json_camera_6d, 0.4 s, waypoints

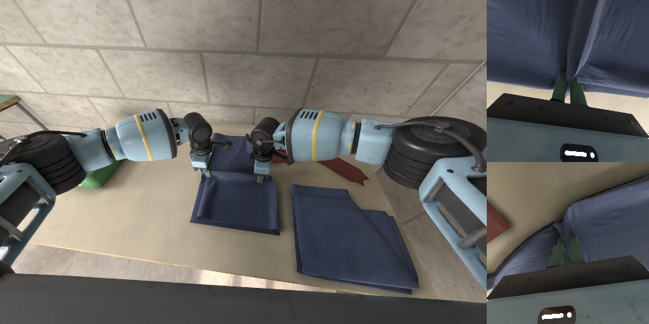R 63 60 607, 0 67 74, -13 74 -66, 11. L -132 39 627, 1 66 75, -12 75 -65, 10. Base. Head 3 49. Camera 517, 0 -66 -75
{"right": {"position": [0.063, 0.060, 0.607], "rotation": [0.991, 0.098, -0.088, -0.132, 0.737, -0.663], "gripper": 0.011}, "left": {"position": [-0.132, 0.039, 0.627], "rotation": [0.993, 0.085, -0.086, -0.121, 0.747, -0.654], "gripper": 0.010}, "base": [0.000, 0.000, 0.000], "head": [0.051, 0.849]}

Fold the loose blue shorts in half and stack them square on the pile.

{"right": {"position": [0.064, 0.034, 0.579], "rotation": [0.991, 0.097, -0.091, -0.133, 0.736, -0.663], "gripper": 0.006}, "left": {"position": [-0.133, 0.014, 0.598], "rotation": [0.993, 0.086, -0.085, -0.121, 0.746, -0.655], "gripper": 0.006}, "base": [0.000, 0.000, 0.000], "head": [0.049, 0.849]}
